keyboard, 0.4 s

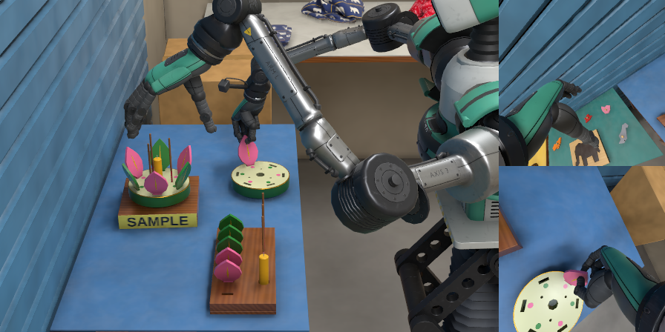R -19 948 1922, 14 92 -35, -49 38 79, 0, tips 19 35 106, 19 54 108, 6 45 63, -10 43 56, -22 42 51. L -127 525 1139, -1 100 0, 100 1 -3, 96, tips 15 12 123, 21 -106 124, 4 -106 125, -13 -107 122, -28 -104 102. Base. Camera 1831, -1 47 89, 100 1 0

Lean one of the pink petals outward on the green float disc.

R> z9 thumb -1 -6 1 index -1 9 0 middle 0 -2 5 ring 0 -2 4 little 0 -1 3
